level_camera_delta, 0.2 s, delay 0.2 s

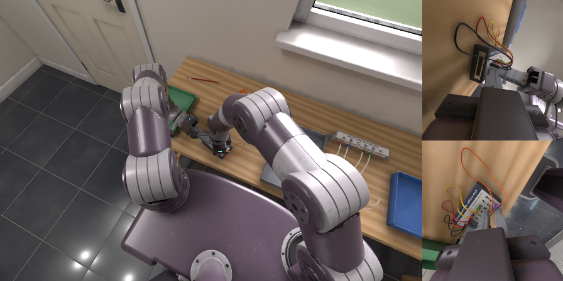R 27 794 337, 0 100 1, 12 1 -99, 16. L -16 801 392, 79 31 -54, 28 -95 -14, 0. Camera 844, 0 90 43, 100 0 0

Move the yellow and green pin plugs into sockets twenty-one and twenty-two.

R500478500500499500500 L500508499501500504500
